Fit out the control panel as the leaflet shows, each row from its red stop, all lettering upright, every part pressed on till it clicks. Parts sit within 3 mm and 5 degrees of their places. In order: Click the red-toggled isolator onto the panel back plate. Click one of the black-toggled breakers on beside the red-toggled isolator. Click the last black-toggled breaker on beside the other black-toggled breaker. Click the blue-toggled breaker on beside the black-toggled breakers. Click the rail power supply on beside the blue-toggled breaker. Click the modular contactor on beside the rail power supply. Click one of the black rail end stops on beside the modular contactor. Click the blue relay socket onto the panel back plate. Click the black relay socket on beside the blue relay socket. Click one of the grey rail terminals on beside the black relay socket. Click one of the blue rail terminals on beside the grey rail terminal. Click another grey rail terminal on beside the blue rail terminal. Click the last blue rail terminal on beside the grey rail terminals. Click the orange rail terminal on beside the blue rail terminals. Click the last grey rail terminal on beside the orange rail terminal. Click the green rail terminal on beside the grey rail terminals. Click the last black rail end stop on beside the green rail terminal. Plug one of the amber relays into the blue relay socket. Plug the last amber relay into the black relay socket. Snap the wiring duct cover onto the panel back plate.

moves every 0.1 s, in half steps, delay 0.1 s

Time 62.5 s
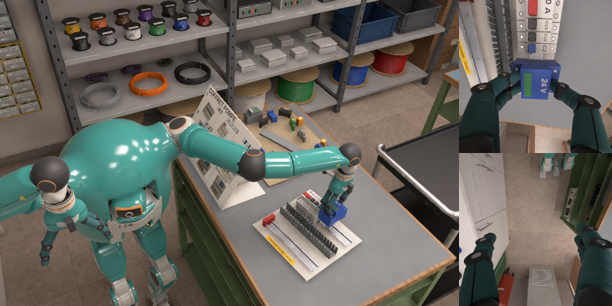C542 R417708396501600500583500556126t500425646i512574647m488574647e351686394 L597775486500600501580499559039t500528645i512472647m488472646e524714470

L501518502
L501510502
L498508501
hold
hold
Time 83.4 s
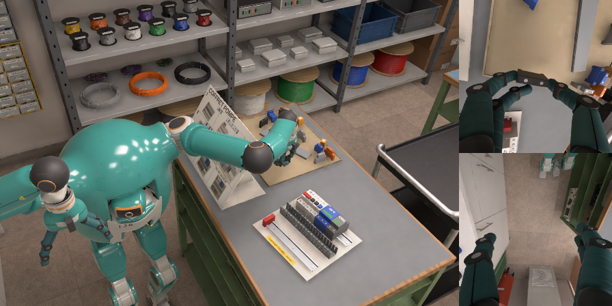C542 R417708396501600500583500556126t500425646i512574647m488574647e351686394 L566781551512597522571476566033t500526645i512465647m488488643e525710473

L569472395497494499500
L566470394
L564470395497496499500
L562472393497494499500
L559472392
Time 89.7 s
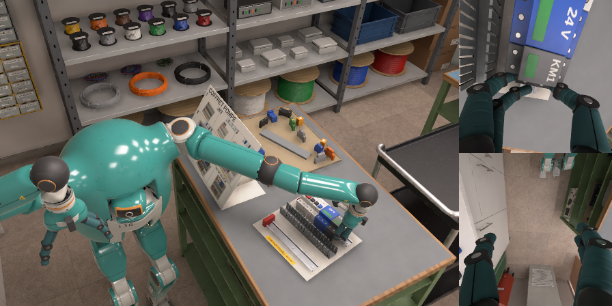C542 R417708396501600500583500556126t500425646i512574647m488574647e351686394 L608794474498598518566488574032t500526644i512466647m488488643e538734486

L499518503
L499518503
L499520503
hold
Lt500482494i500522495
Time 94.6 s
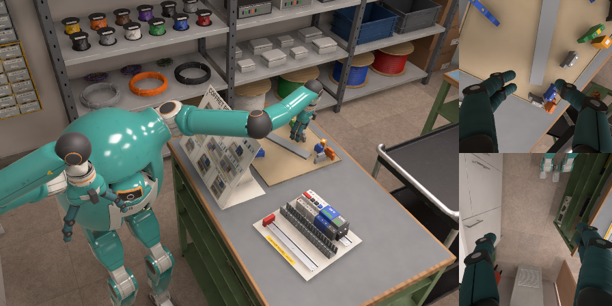C542 R424707414501600499574500567126t500425646i512574647m488574647e360686401 L579771582495599517555489583063t500541646i512460647m488461646e530714517

hold
hold
hold
hold
hold
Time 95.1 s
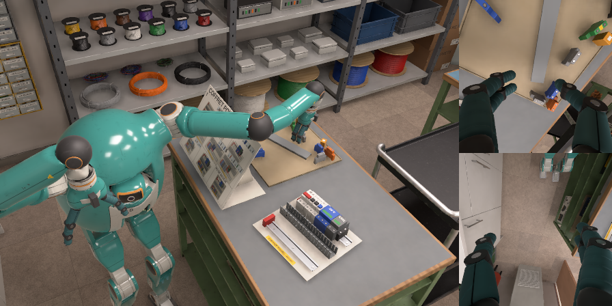C542 R425708412501600499574500567126t500425646i512574647m488574647e360686401 L580771580495598517555488582063t500541646i512460647m488461646e530714516

hold
hold
hold
L497502509500510500500t500503500i500497500m500496500
L492504521498522501500
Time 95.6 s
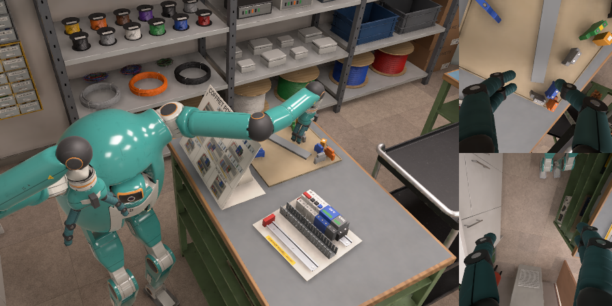C542 R425708411501600500574500567126t500425646i512574647m488574647e360686401 L580771580495598517556488582063t500541646i512460647m488461646e530714516

L483508545496544499500t500503500
L474512569496566499500
L471514583494578500500
L470514588494584502500
L470516588494588502500
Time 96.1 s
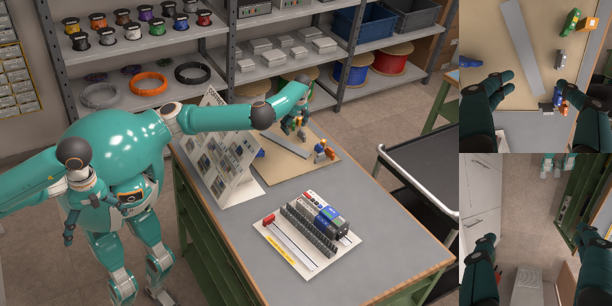C542 R425708411501600500574500567126t500425646i512574647m488574647e360686401 L574774596503599513591492542069t500544646i512458647m488458646e532709524

L470516588495588504500
L471516590497588505500
L471514590497588505500
L470514588497588505500
L470516588497586505500
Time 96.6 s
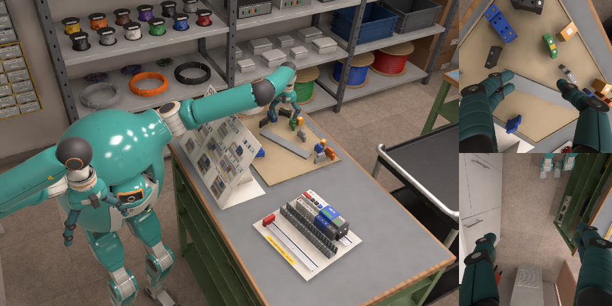C542 R425708411501600500574500567126t500425646i512574647m488574647e360686401 L566779620505600504592497462069t500544646i512458647m488458646e533703549

L472518587500586506500
L473518583500582506500
L478516568499568504500
L483516552501552504500
L489512531503532501500
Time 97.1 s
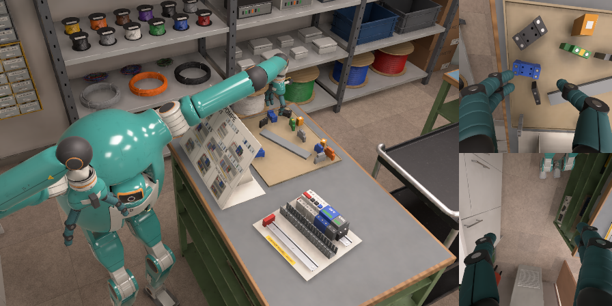C542 R425708411501600500574500567126t500425646i512574647m488574647e360686401 L559783640500600500548500412069t500544646i512458647m488458646e528705574

L494510515502516499500
L499508504
L501508502
hold
hold
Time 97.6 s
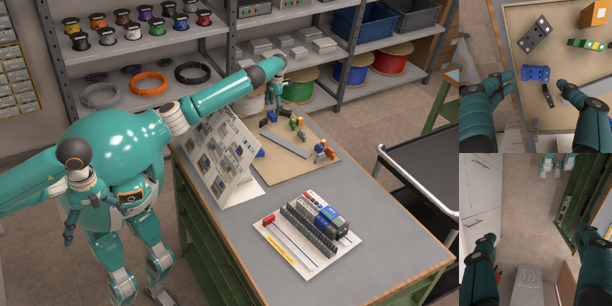C542 R425708411501600500574500567126t500425646i512574647m488574647e360686401 L557786645499600501533502406069t500544646i512458647m488458646e527707579

hold
L499508498
L500518500
L501526502
L500530500
L500528500
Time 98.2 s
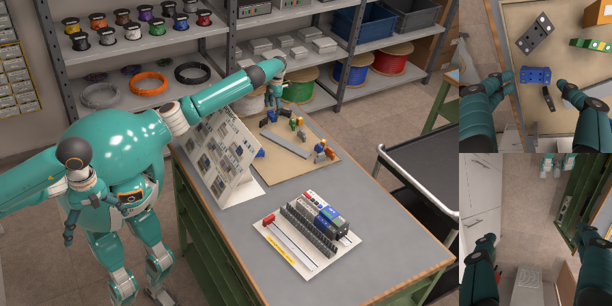C542 R425708411501600500574500567126t500425646i512574647m488574647e360686401 L557788644499600501534501406069t500544646i512458647m488458646e527708580

L500522500498498501500t500496500i500504500m500504500
L500514500t500495500i500505500m500505500
L500510500500500500500t500495500m500505500
Lt500495500i500505500m500505500
Lt500495500i500505500m500505500
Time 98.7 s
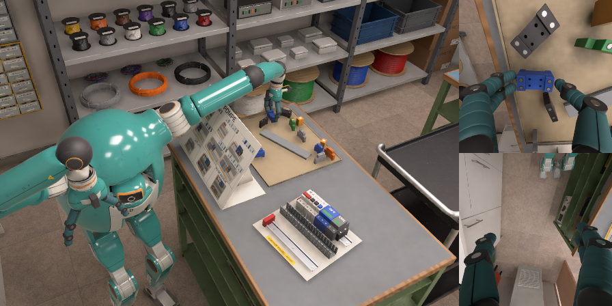C542 R425708411501600500574500567126t500425646i512574647m488574647e360686401 L557795645499600501534501406061t500540646i512461647m488461646e526709582

Lt500495500i500505500m500505500
Lt500500499i500501500m500505500
Lt500492499i500506499m500505500
Lt500483496i500512497m500511498
Lt500475494i500517496m500516497
Lt500477494
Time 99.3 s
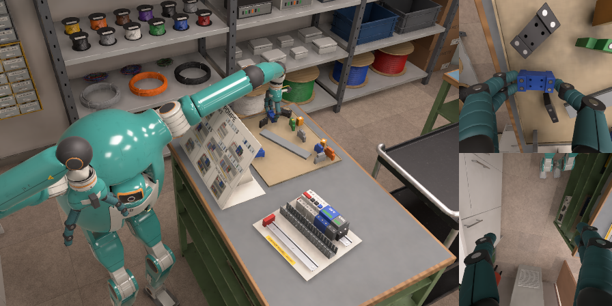C542 R425708411501600500574500567126t500425646i512574647m488574647e360686401 L557795645499600501534501406055t500537645i512465647m488465647e526709582

L500498500t500477494i500518496m500518496
L500488500
L501476496
L506452479500494500500
L513432456500486500500
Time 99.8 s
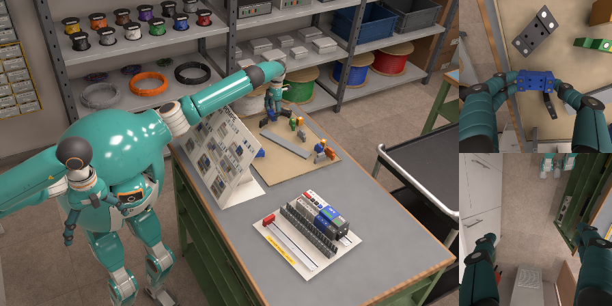C542 R425708411501600500574500567126t500425646i512574647m488574647e360686401 L557792644499600501534501406052t500535645i512466646m488466646e526708581

L522438419500474500500
L528460386500462500500
L527480371501458502500
L524494370501458502500
L520500369498458501500
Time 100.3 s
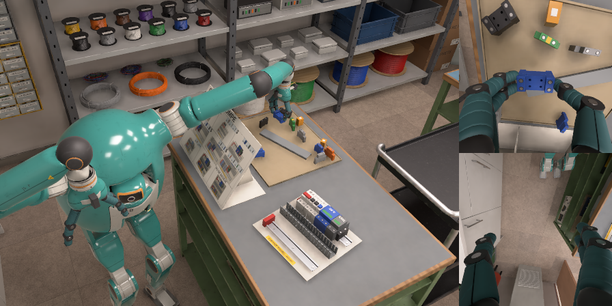C542 R425708411501600500574500567126t500425646i512574647m488574647e360686401 L563780620500600501558501419052t500535645i512466646m488466646e531700555

L517500368498456501500
L512498370500456500500
L507498369500458500500
L504498370498458501500
L499500370498456501500
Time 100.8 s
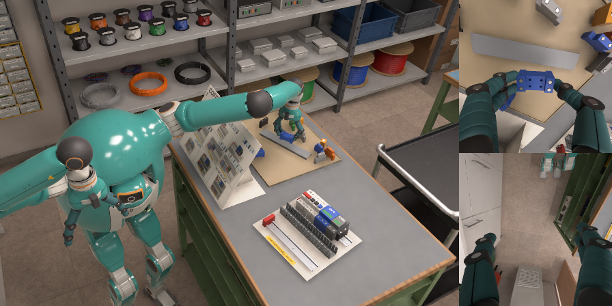C542 R425708411501600500574500567126t500425646i512574647m488574647e360686401 L568779585500600502586501448052t500535645i512466646m488466646e528699524

L495500371499456503500
L492498372501458502500
L487498372500458500500
L482498369497456499500
L479498372498456501500
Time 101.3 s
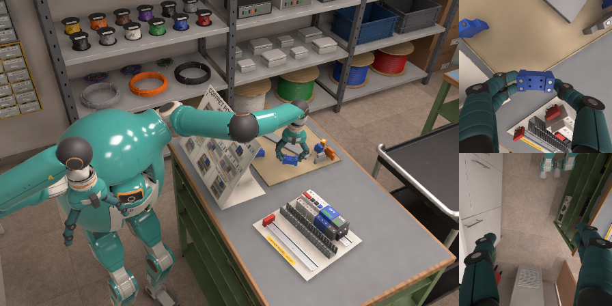C542 R425708411501600500574500567126t500425646i512574647m488574647e360686401 L567779549500600502599500486052t500535645i512466646m488466646e514702497

L474498372498456501500
L471500373500456500500
L466498372500456500500
L462500373498458501500e424516454
L459502375498458501500e424512462
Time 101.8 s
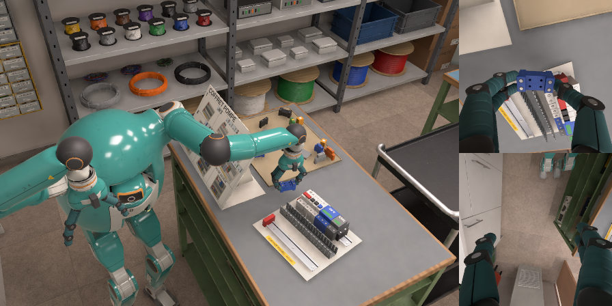C542 R425708411501600500574500567126t500425646i512574647m488574647e360686401 L560779514501600502596499528052t500535645i512466646m488466646e494708478

L458512385499460503500
L460522399498464501500
L470534428500474500500
L482538458500486500500
L492530482498494501500
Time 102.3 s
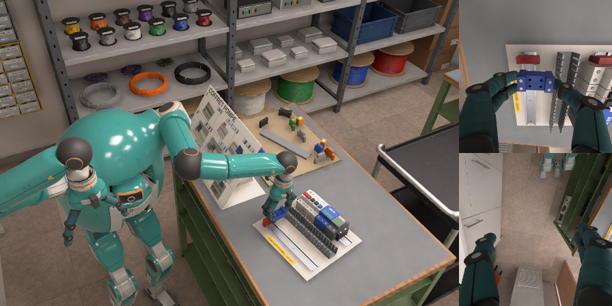C542 R425708411501600500574500567126t500425646i512574647m488574647e360686401 L550784485500600502582499558052t500535645i512466646m488466646e477714470

L498518494498498501500
L500512500
L500510500
hold
hold
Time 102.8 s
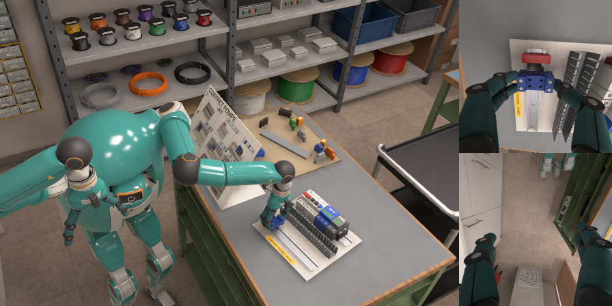C542 R425708411501600500574500567126t500425646i512574647m488574647e360686401 L549789482500600501580499560052t500535645i512466646m488466646e476717469

hold
L497502505
L493506511
L491510511497500499500
L491514511
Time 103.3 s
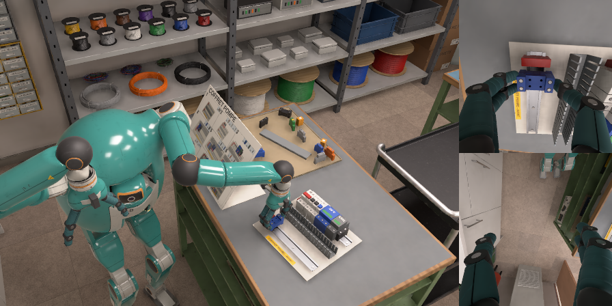C542 R425708411501600500574500567126t500425646i512574647m488574647e360686401 L548790484500600501580499560052t500535645i512466646m488466646e476717469

L494514508
L497514503
L498514501
L500516500
L500514500
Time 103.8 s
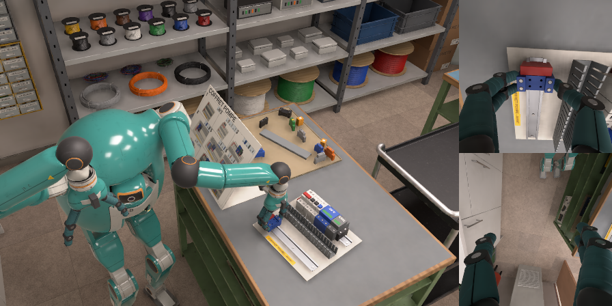C542 R425708411501600500574500567126t500425646i512574647m488574647e360686401 L547794485501600500580500560052t500535645i512466646m488466646e475719468

L500516500
L500518500
L500520500
hold
L500516500
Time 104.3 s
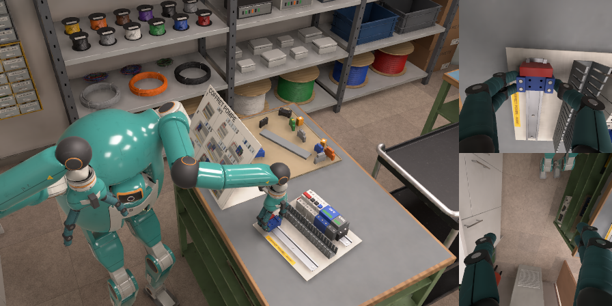C542 R424708411501600500574500567126t500425646i512574647m488574647e360686401 L547795485501600500580499560052t500535645i512466646m488466646e475720468

L500508500
L500502500
L502496499
L502494499
L500494500
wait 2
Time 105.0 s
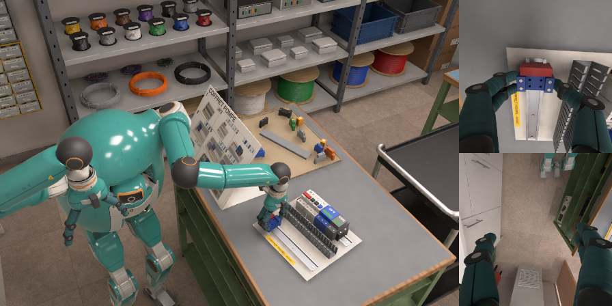C542 R425708411501600500574500567126t500425646i512574647m488574647e360687401 L547794485501600500580500560052t500535645i512465646m488465646e475720468

Lt500488498i500509499m500509499
L500498500t500500499i500501500m500501500
Lt500501500i500499500m500499500
L500496500t500503500i500497500m500497500
L502488499t500503500i500496500m500496500
L504476505t500501500i500499500m500499500
L513460527500504500500t500506500i500494500m500494500e516470510
L528448554502510499500t500506500e535462516
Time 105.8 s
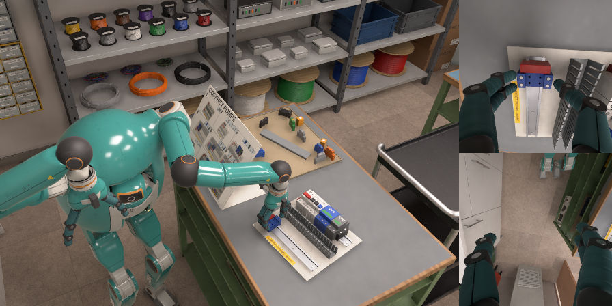C542 R425708411501600500574500567126t500425646i512574647m488574647e360686401 L547791485501600500580499560060t500539645i512462647m488462647e475718468

L545458586504518499500e556468524
L553480609506522500500e575482530
L557490620506522498500e580484537
L551500622506522498500
L547496623506524498500
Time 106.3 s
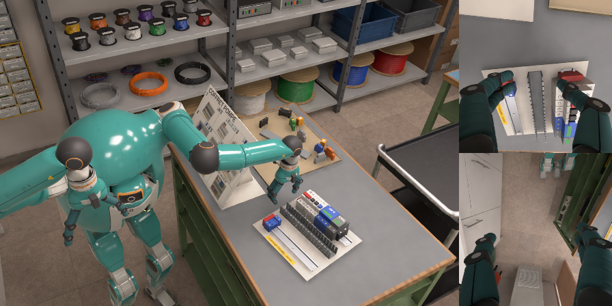C542 R425708411501600500574500567126t500425646i512574647m488574647e360687401 L559782510502600503589497546071t500544645i512457647m488457647e491711476

L545500622506524498500
L543498623505524496500
L537500625505524496500
L531500625505524496500
L529498625505522496500e560490573
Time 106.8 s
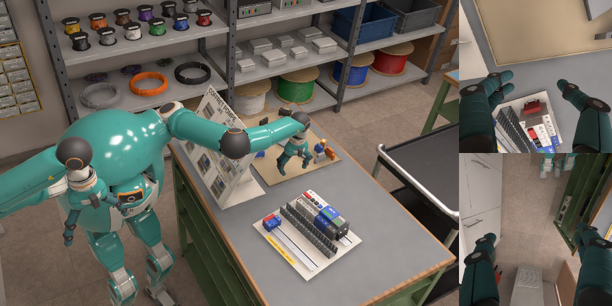C542 R425708411501600500574500567126t500425646i512574647m488574647e360686401 L569782540504600506596495527071t500544645i512457647m488457647e512709491

L524498625504522494500e556488581
L520500626504524494500e550492582
L519498628504524494500
L513500628505524496500
L509498630504522494500
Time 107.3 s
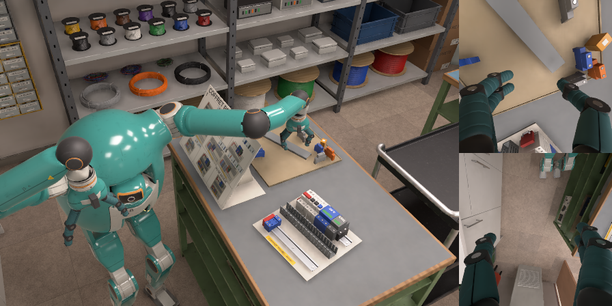C542 R425708411501600500574500567126t500425646i512574647m488574647e360687401 L576782579509599509600491503071t500544645i512457647m488457647e527707514

L507498628504522494500
L503498630504524494500
L497500632504524494500
L493500631503522495500
L490500630503522495500
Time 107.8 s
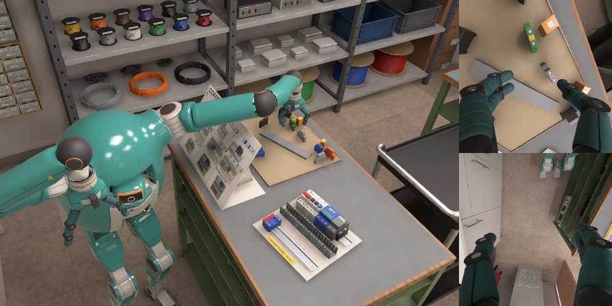C542 R425708411501600500574500567126t500425646i512574647m488574647e360687401 L577781611514599510598488483071t500544645i512457647m488457647e534708544

L488500622502522493500
L486502612502520493500
L487504589503516495500
L490506564503510497500
L495508537501506497500
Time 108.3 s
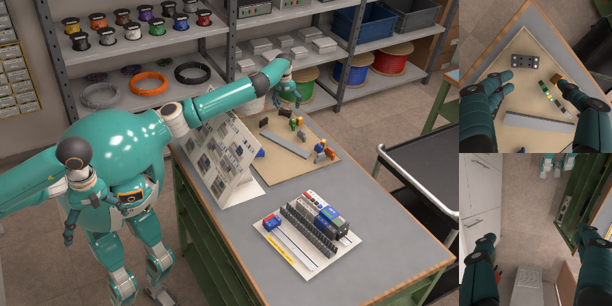C542 R425708411501600500574500567126t500425646i512574647m488574647e360687401 L573781646520598507591484462071t500544645i512457647m488457647e530711574

L497508518
L500508506
L500508500
hold
hold
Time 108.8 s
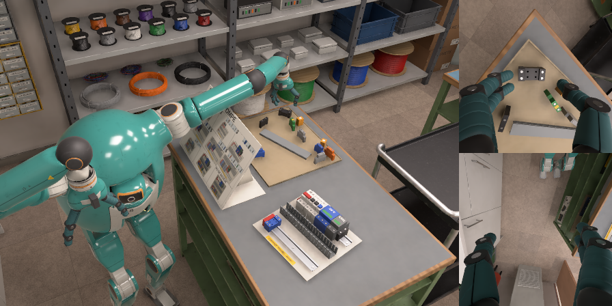C542 R425708411501600500574500567126t500425646i512574647m488574647e360687401 L572783651521597507590483459071t500544645i512457647m488457647e528712580

hold
L500508500
L500516500500502500500
L500526500
L500532500
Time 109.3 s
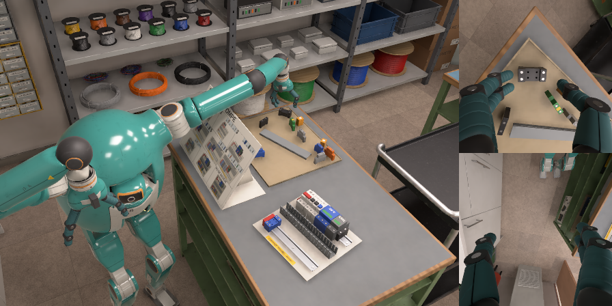C542 R425708411501600500574500567126t500425646i512574647m488574647e360687401 L572786651521597507590484459071t500544645i512457647m488457647e528713581

L500534500
L500534500
L500528500
L500520500t500495500i500504500m500504500
L500514500i500505500m500505500
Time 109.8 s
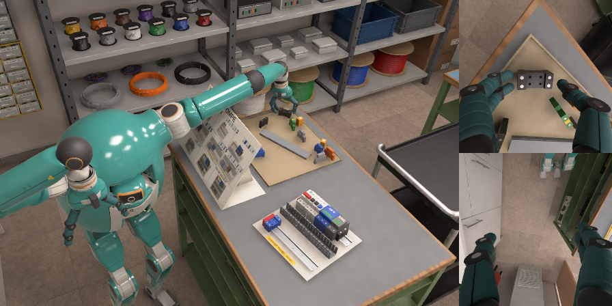C542 R425708411501600500574500567126t500425646i512574647m488574647e360687401 L572795651521597507589483459071t500544645i512457647m488457647e527715583

L500508500t500495500i500505500m500505500
Lt500495500i500505500m500505500
Lt500495500i500505500m500505500
Lt500495500i500505500m500505500
Lt500501500i500505500m500501500
Lt500495500i500503500m500503500
Lt500486498i500509499m500510499
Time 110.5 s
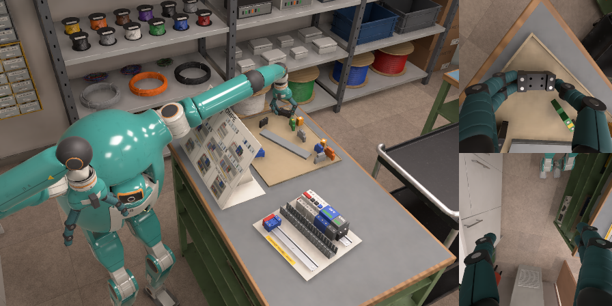C542 R425708411501600500574500567126t500425646i512574647m488574647e360687401 L572796651521597507590484459057t500538645i512464647m488463647e527715584

Lt500477495i500514497m500516497
Lt500477494i500517496m500517496
Lt500477494i500519496m500519496
L500490500
L501476497
